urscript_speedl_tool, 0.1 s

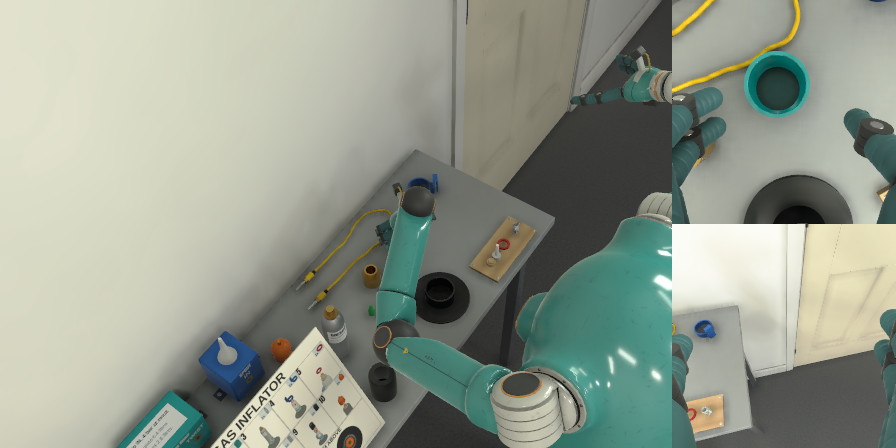R 432 1243 1267, -55 49 67, 76 -4 65, 126, tips 0 -75 146, 12 74 147, -12 74 147. L -5 1536 1124, -14 91 39, 95 0 33, 85, tips 0 52 146, 12 -50 147, -12 -50 147. Base. Camera 1637, -9 80 60, 99 11 0

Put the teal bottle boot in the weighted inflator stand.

speedl(in_tool([0.000, 0.000, 0.000, 0.00, 0.00, 0.00]), a=5) # right
rq_move(0) # right
set_thumb([0.000, 0.000, 0.000]) # right
set_index([0.000, 0.000, 0.000]) # right
set_middle([0.000, 0.000, 0.000]) # right
speedl(in_tool([0.005, -0.014, 0.079, 0.00, 0.00, 0.00]), a=5) # left
rq_move(102) # left
set_thumb([0.000, -0.010, 0.000]) # left
set_index([0.000, 0.010, 0.000]) # left
set_middle([0.000, 0.010, 0.000]) # left
set_base([0.000, 0.000, 0.00])
